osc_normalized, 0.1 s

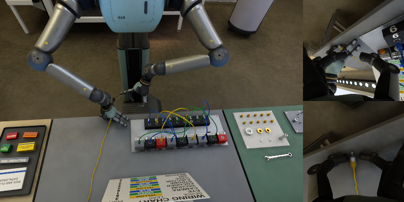R 402 -163 0, 2 5 -100, 30 95 5, 22, tips 0 -21 128, 23 102 129, 0 19 131, -23 102 129. L 355 -9 110, 33 -39 -86, 71 70 -4, 24, tips 0 22 129, 23 -103 129, 0 -20 131, -23 -102 130. Base. Camera 975 -17 1049, -56 10 -83, 9 99 5

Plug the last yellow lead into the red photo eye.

[0.000, 0.000, 0.000, 0.000, 0.000, 0.000, 0.76, 0.000, 0.007, 0.001, 0.000, 0.000, 0.000, 0.000, -0.012, 0.000, 0.000, 0.000, 0.000, 0.000, 0.000, 0.000, 0.000, 0.000, 0.000, 0.61, 0.000, 0.000, 0.000, 0.000, 0.000, 0.000, 0.000, 0.000, 0.000, 0.000, 0.000, 0.000, 0.000, 0.000, 0.000]
